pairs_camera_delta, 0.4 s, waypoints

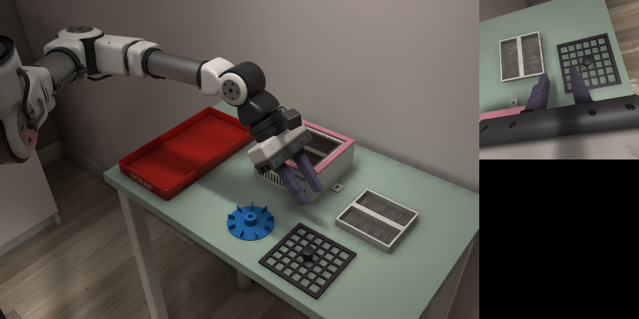R 123 57 867, 53 84 10, -66 49 -57, 32. Base. Camera 674, -5 -79 -61

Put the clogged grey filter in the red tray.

position x=+8 y=-115 z=+122 rotation rx=-2.0 ry=+1.6 rz=-1.0 | base forward=+0 left=+0 turn_left=+0.0
